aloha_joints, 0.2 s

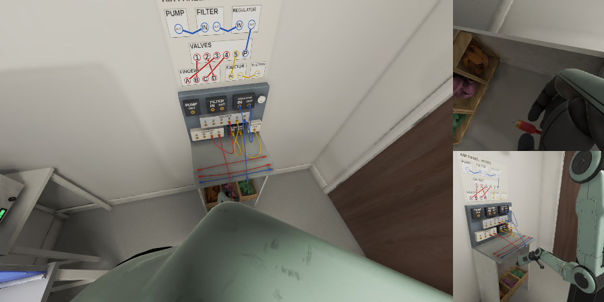R joints 83 -17 97 37 -35 -126, 185 -430 699, -19 -81 -56, 97 -7 -23, 11, tips 22 35 129, 24 77 131, 8 52 90, -13 48 80. Torso joints 652. Base. Head -65 52. Camera 61 -68 1625, 26 -56 -79, -91 -42 0
[1.441, -0.289, 1.691, 0.642, -0.605, -2.202, 0.09, 0.022, 0.035, 0.129, 0.024, 0.077, 0.131, 0.008, 0.052, 0.090, -0.013, 0.048, 0.080, 0.652, 0.000, 0.000, 0.000, -1.142, 0.907]

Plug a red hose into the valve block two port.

[1.441, -0.289, 1.691, 0.639, -0.606, -2.200, 0.08, 0.022, 0.037, 0.129, 0.024, 0.075, 0.131, 0.008, 0.052, 0.089, -0.013, 0.048, 0.079, 0.652, 0.000, 0.000, 0.001, -1.141, 0.907]
